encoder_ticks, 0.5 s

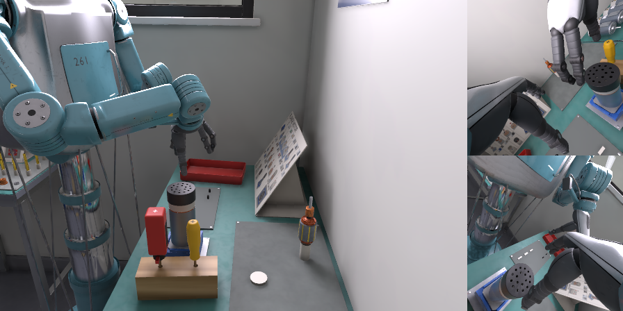R joints 46 23 -48 83 85 -91 -74, 399 -81 282, -2 4 -100, -48 88 5, 96, tips 15 -12 123, 21 106 124, 4 106 125. L joints 14 9 -45 120 -11 -97 44, 373 55 266, 0 0 -100, -100 0 0, 96, tips 15 12 123, 21 -106 124, 4 -106 125. Torso joints 533. Base. Camera 720 -808 619, -23 90 -38, 97 25 1
2566,2305,1507,2995,3012,1010,1205,96,15,-12,123,21,106,124,4,106,125,2203,2149,1532,3414,1920,949,2545,96,15,12,123,21,-106,124,4,-106,125,533,0,0,2048

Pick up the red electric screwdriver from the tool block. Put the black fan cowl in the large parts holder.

2566,2303,1505,2997,3010,1011,1210,96,15,-12,123,21,106,124,4,106,125,2200,2154,1534,3420,1922,951,2544,96,15,12,123,21,-106,124,4,-106,125,533,21,-73,1918
